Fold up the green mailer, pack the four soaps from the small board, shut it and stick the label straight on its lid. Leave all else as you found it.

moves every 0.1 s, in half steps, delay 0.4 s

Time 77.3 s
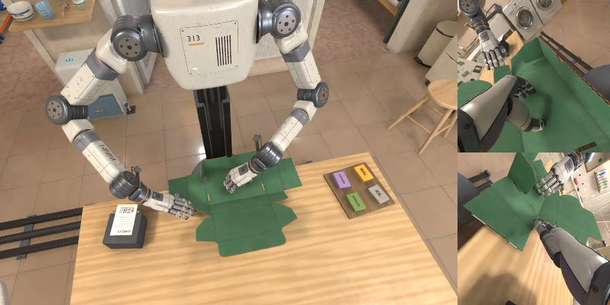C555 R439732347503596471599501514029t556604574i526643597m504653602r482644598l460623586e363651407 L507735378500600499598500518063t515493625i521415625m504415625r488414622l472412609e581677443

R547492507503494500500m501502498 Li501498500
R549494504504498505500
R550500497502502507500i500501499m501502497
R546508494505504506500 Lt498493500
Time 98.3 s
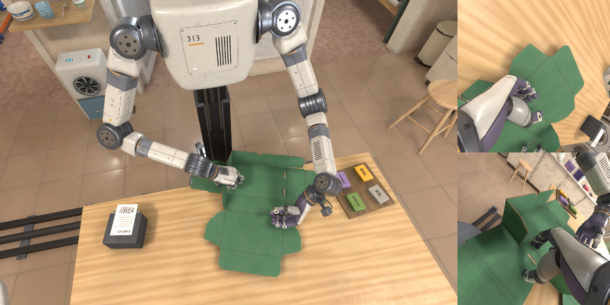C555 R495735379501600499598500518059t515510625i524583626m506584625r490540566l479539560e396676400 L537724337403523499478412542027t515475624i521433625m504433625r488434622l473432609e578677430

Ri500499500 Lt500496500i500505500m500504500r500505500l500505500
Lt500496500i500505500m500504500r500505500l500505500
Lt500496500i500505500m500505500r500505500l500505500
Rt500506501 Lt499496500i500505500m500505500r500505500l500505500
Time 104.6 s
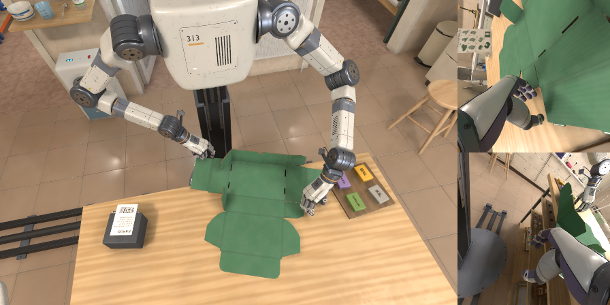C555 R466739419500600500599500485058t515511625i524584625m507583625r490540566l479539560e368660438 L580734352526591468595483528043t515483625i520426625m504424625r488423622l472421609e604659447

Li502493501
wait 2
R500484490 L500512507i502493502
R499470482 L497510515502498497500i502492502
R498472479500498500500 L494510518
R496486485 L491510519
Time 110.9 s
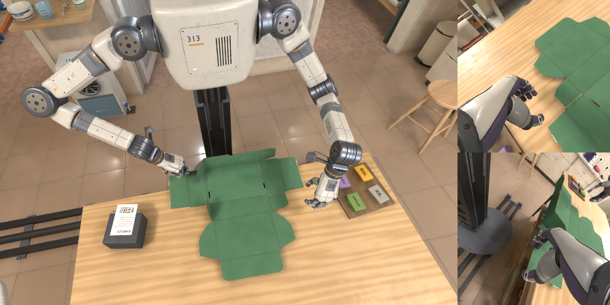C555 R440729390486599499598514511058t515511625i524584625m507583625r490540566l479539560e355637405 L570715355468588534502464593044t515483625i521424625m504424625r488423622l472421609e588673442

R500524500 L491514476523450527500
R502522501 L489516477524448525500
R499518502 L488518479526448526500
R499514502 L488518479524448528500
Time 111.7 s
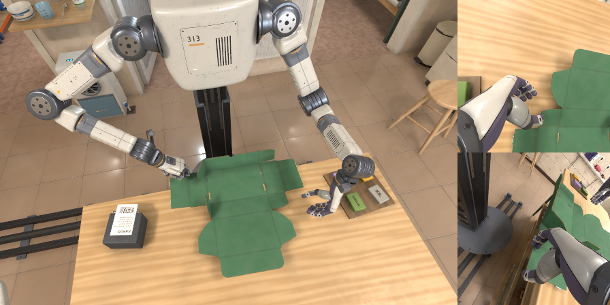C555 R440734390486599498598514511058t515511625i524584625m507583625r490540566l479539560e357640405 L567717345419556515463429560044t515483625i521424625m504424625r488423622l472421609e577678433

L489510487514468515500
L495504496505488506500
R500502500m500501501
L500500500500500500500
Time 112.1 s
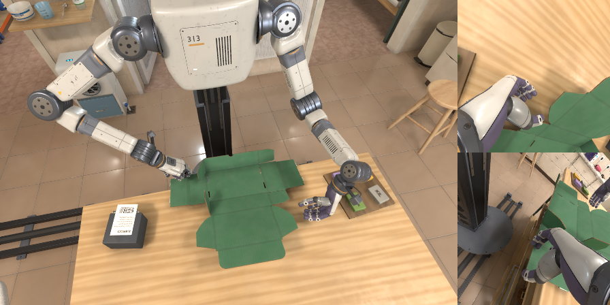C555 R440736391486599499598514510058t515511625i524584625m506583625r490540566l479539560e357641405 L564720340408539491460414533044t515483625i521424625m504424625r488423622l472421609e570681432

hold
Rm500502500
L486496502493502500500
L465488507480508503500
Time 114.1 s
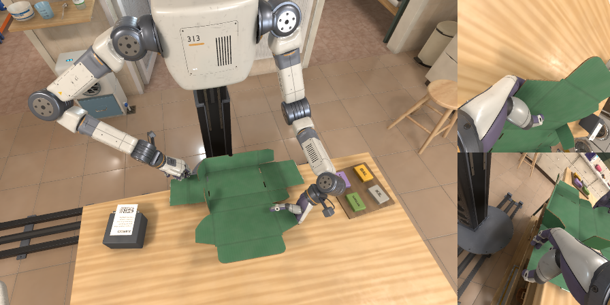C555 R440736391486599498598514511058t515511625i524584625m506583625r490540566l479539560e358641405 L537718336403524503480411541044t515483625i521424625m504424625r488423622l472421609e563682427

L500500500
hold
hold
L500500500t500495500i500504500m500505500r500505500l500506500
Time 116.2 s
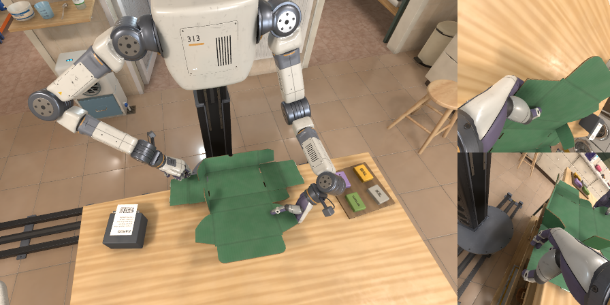C555 R440736391486599498598514511058t515511625i524584625m506584625r490540566l479539560e357641405 L537718337403524503480411541008t515466624i521441625m504445625r488445622l472443609e563682428

Lt500497499i500501500m500501499l500503500
Lt501483495i499505497m501504498r500503499l500503500
Lt503471488i499511494m501508496r501504498
Lt505465482i499516492m501511495r501506497l501502499
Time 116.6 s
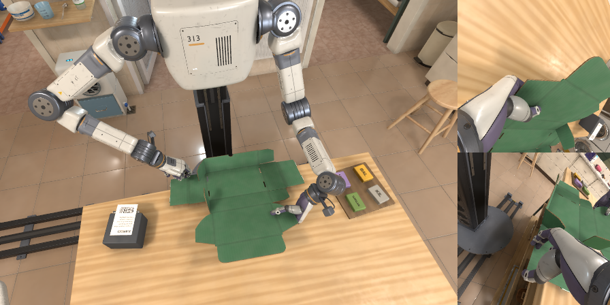C555 R440736391486599499598514511058t515511625i524584625m506584626r490540566l479539560e358641405 L537718337403524503480411541003t515465625i521446625m504448626r487448622l472447609e563682428

Lm501512494r501506497
Rm500501500 Lt504468483
Li501517492
Lr501504498
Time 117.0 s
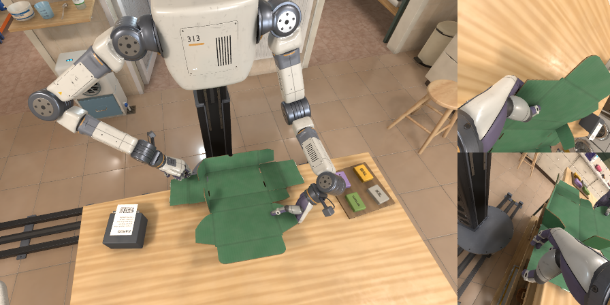C555 R440736391486599499598514511058t515511625i524584625m506584626r490540566l479539560e358641405 L537718337403524503480411541000t515461624i521448624m504448625r487449622l472449609e563682428

Lm497512493
hold
Rm501501500
hold
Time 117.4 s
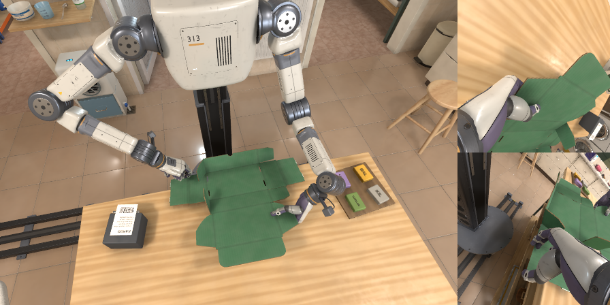C555 R440736391486599499598514511058t515511625i524584625m506584625r490540566l479539560e358641405 L537718337403524503480411541000t515460624i519448624m508449625r487450621l473451608e563682428

Lm502511494
Rm500501500
hold
hold
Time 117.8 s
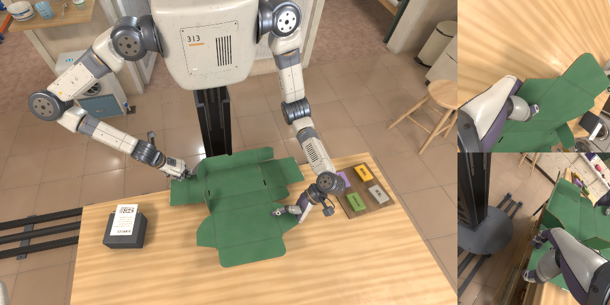C555 R440736391486599498598514511058t515511625i524584625m507584625r490540566l479539560e358641405 L537718337403524503480411541000t514460623i518448624m502449625r488450621l473451608e563682428

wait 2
R497476500
R492450497m499501501 Li501517491r500503499
R491424486m500500501
R492412477m500499500
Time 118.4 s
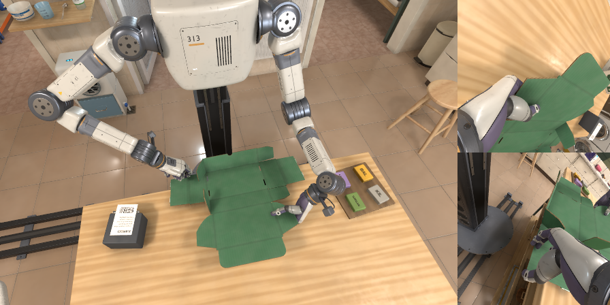C555 R440736391486599499598514511058t515511625i524584625m507584625r490540566l479539560e358641405 L537718337403524503480411541000t514460623i518448624m501449625r488450621l473451608e563682428

R518420469501498496500 Lt502468483i498515492
R549438467501496491500
R578458468503494490500 L503500500
R592470468503492490500 L503500502502498501500
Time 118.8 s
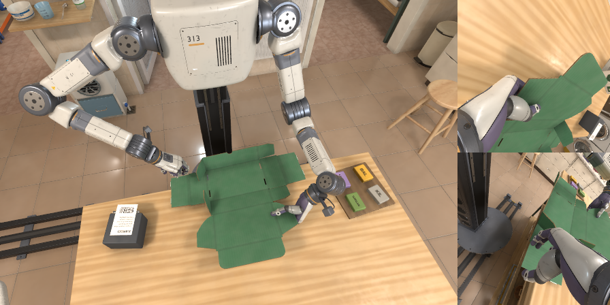C555 R439723388486599498598514510058t515511625i524584625m506584626r490540566l479539560e354632404 L537718337403524503480411541000t516460624i523448624m502450625r487451621l473451608e563682428

R597476469501492488500 L503502502502496501500i498517492m504511493
R597478472501494488500 L503502502
R597484479501496491500 L503500502503498500500
R601490487500496493500 L505500504504496501500t501470484i501519491m500512493
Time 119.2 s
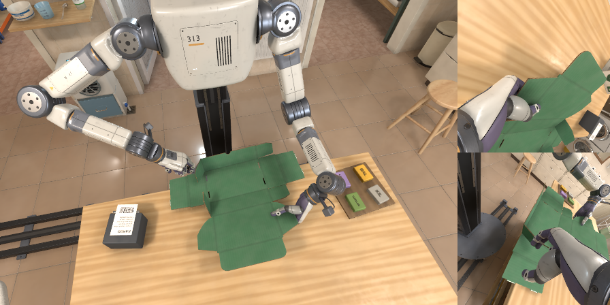C555 R453713382493600499599507515058t515511625i524584625m506584625r490540566l479539560e358638398 L537718337403524503480411541000t516460623i522447624m501450625r487451621l473451608e563682428

R603500498 L505502504
R604510507 L502502504502498501500
R593526511 Li499515492
R577544509 L502500501
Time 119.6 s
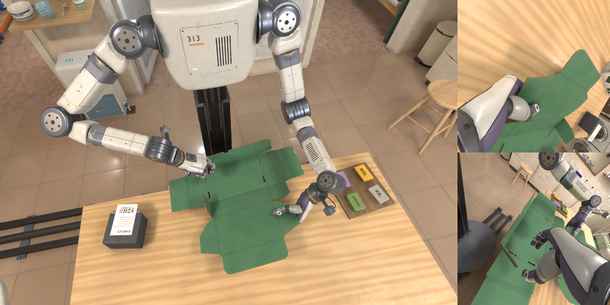C555 R473709378499600500598501518058t515511625i524584625m506584625r490540566l479539560e372652390 L538718337403523501479410539000t516460623i519447624m507449625r487452621l473451608e563682429

R550570507
R522588504 Lt501468483i502516492
R505582504
R499564502
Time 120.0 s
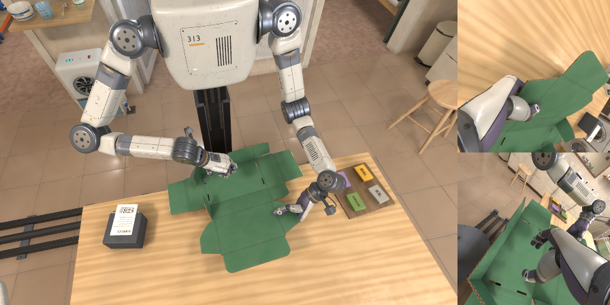C555 R492714379499600500598501519058t515511625i524584625m506584625r490540566l479539560e389664386 L538719338403523500479410538000t516461624i518449624m507449624r487451621l473451608e563682429

R500542500 L499498502494500498500t501468484i500515493m497514493r501503499
R500530500 L499498504485498497500
R499522502 L499500509482498497500
R497518500 L497500510482500497500i502517492m499513492r501506497
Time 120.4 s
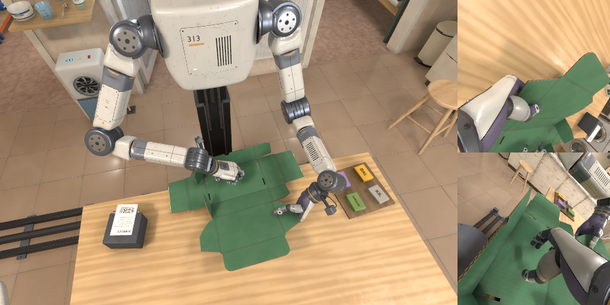C555 R495730380500600500598500519058t515511625i524584625m506584625r490540566l479539560e393669389 L538719338403523500479410538000t516460624i520449624m508449625r487450621l473451608e563682429

R497520500 L496500509482500497500
R496520502m500502501 L497500508484500498500i501515492m499514491
R496518502 L499500504491500499500t503467483i498511494m498514491l501501500
Rm500502501 L502500501
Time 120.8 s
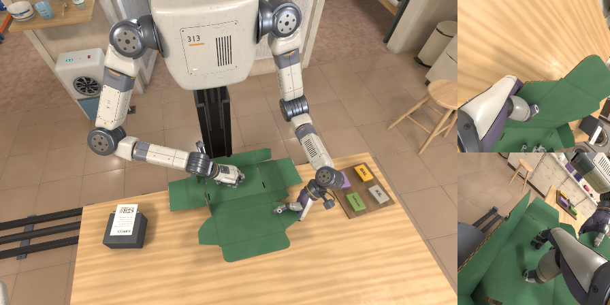C555 R496734380501600500598499519057t515511625i524584625m506582624r490540566l479539560e394670390 L538719339403525497477416548000t514461624i519449624m506449625r487448622l472449609e562684434

Ri500500501m500503501 L502500501501498498500i500514493m500513492l502501500
hold
Li497510495l501502499
Rt501500500 Li493506497m501512493
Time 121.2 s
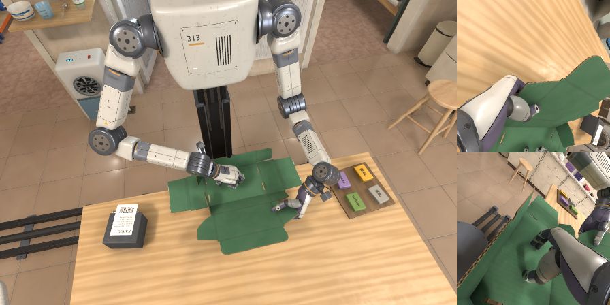C555 R496735380500600499598500519058t515510624i524584625m506582625r490540566l479539560e395670390 L538719340404526495476420555000t514461624i521449624m504449625r487449622l473449609e561684438

Rm501503501 L501502498i494508496
Lt504468484i497513494r502507497l502502499
Rm500504501 Lt505469484i499515493m503511494
L500498503500500500500
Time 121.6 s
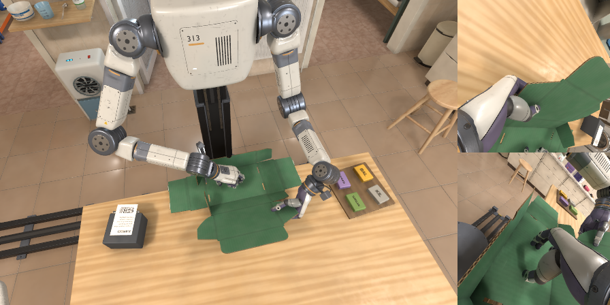C555 R496735380501600500598499519058t515510624i524583626m506583625r490540566l479539560e395670390 L538719340404526494475420555000t514460624i523448624m503448625r487448622l473450609e560685438

L499492509491500499500i497512495l501501500
L498482513482498497500i493508496r501506497e508504540
L497480518478496496500t505468483i494510495e517500552
L498478523476496495500t506468484i497513494m504512493l501502499
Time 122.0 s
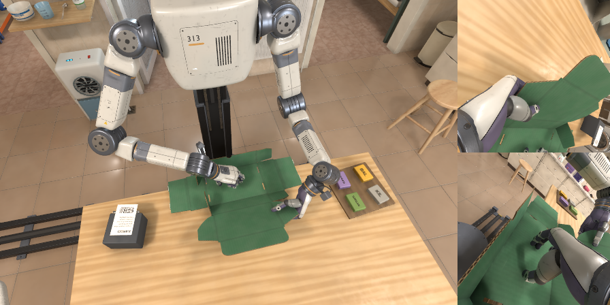C555 R496735380501600500598499519058t515510624i524583626m506583625r490540566l479539560e395670390 L538719340404526494475420555000t514461624i527450624m501449625r487449622l474450609e560685439

Rt501500501m500504501 L497476528472498494500
Ri499500500 L495474531469498495500m502514492
L494474532468500494500t505469484m499515491
Rm500504501 L492476534466500492500
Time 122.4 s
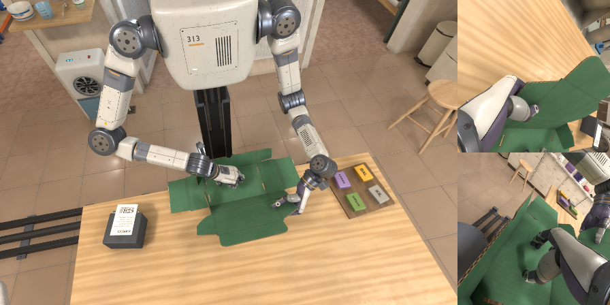C555 R496735380501600500598499519058t515510624i524583626m506583625r490540566l479539560e395670390 L537715344405528489472430566000t514460623i523448624m503448625r487448622l473450609e562685448

L493478537465500494500
Ri500500499 L492482539465500494500t507468484m503513493
Rt502500500 L492484539466500495500e493488564
Rm500505501 L492486541466500495500e504482565
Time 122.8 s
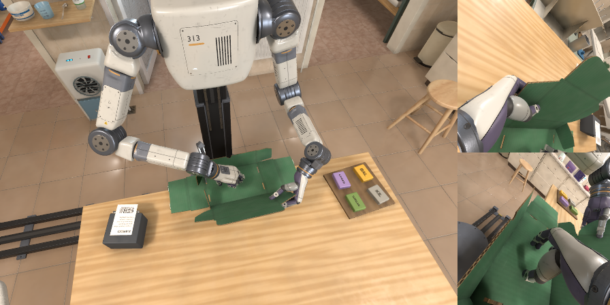C555 R496735380500600500598500519058t515510625i524584626m506583625r490540566l479539560e395670390 L536710350406530482469450580000t514460624i524449624m502449625r487448622l473450609e558685460

L492490541466500495500e496482559
Ri500500501 L491492543465500494500e481484556
L489494542465500494500e481484550
L492500539468500494500i496514493m504513492e487484542
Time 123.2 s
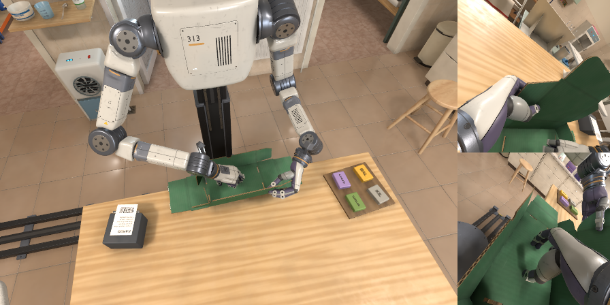C555 R496735380500600499598500519058t515510625i523583625m507583625r490540566l479539560e395670390 L535706358408529475467473590000t514461624i524449624m501449625r487448622l473450609e556683473

Rm499505501 L493512527471498496500e486490527
L495522516475498497500e486498509
Rm499504501 L497522508487500498500
hold
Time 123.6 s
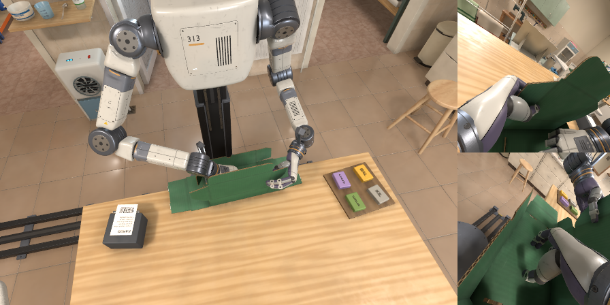C555 R496735380500600499598500519058t515510624i524584626m507584625r490540566l479539560e395670390 L533705366409527468466498594000t514460624i523448624m501449625r487449622l473450609e553679483

Lt504470484i497516492m503514492l499501500
Rm499503501
hold
R494506498502498501500m499502501 Lt500470484i493517491l500501500
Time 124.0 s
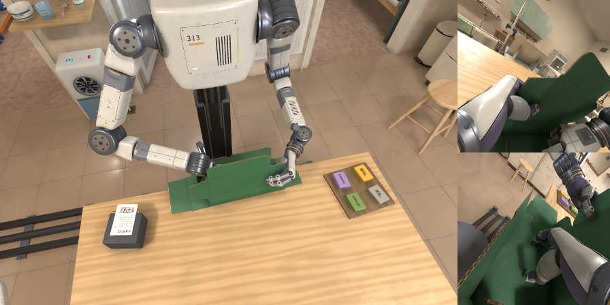C555 R496735380500600499598500519059t515510624i524584626m506585625r490540566l479539560e395670390 L533706368410524464465511593000t517459624i522447625m502449625r487450621l474451608e551679484

R492490494502494501500
R493456492502494501500t502499500m500501501 Lt499470485i493518491m499515491l502502499
R495416494500496500500t499500500m501498500
R485398497
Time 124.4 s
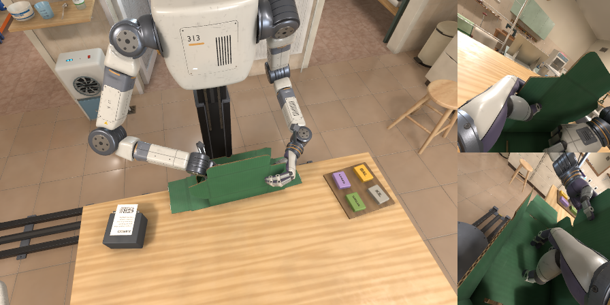C555 R496735380500600500598500520059t515511625i523584626m506585625r490540566l479539560e395670390 L533707368410524464465511593000t520460624i526447625m507449625r487450621l473451609e551679484

R470398498m500498499
R444424491
R414456489
R393480486 Lt499471485i498518491
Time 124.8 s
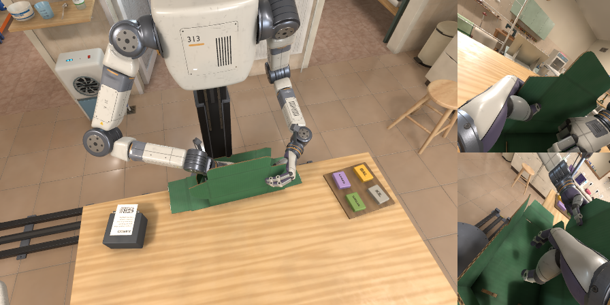C555 R494721379500600500597500523059t516510625i523583626m506585626r490540566l479539560e391666386 L533706367410524464465511593000t518459623i522447625m503449625r487450621l474452608e551679484

R388490490501502498500
R391506497501504491500
R395528508502508484500 Lt498472486i502516493
R397544516504512478500
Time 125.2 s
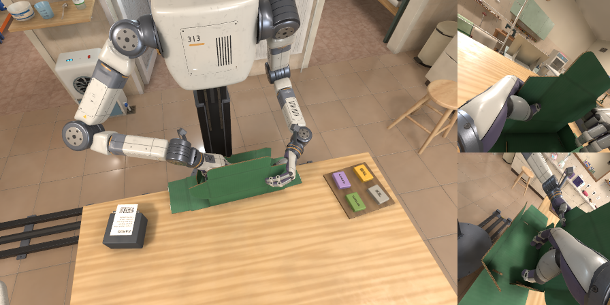C555 R478710377500600500597500523058t515510625i523583626m506584625r490540566l479539560e376655387 L533706367410524464465511593000t518459623i521447625m503449625r487450621l474452608e551679484

R397550519503514475500
R400550518502514477500e457450565 Lt496470485i495518491r501501500l498498501
R407548516501514478500e472476569 Lt494469484m502510493r500500501
R413546518501512478500e482490566
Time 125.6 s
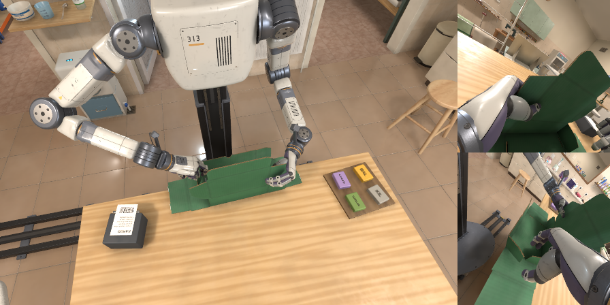C555 R457714378510599501598490518058t515510625i523583626m506584625r490540566l479539560e359639398 L533707368410524464466511593000t520459624i525447625m503450624r488452620l475453608e551679484

R407550519501512478500 Lt495472485m502509494r500501499
R404552519501514476500
R401558520501514476500e507538572 Lt494474486i502521490r500501499
R417566516501512478500e525568578
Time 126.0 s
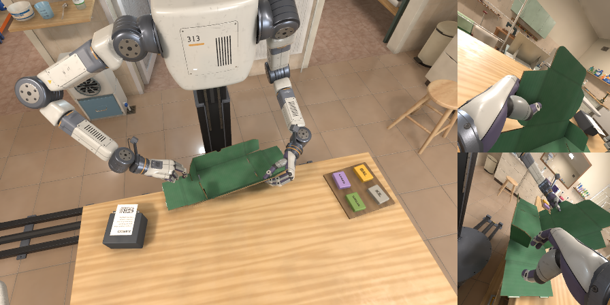C555 R438724381526596501596474507058t515510625i523583626m506584625r490540566l479539560e352631412 L532708368410524464466510593000t520457623i517445625m504453623r488454620l473451609e551679484

R446586513502508487500e546596563 Lt493474486
R480590507
R499560502500500500500 Lt490473485m502508495
R502526497m500499501
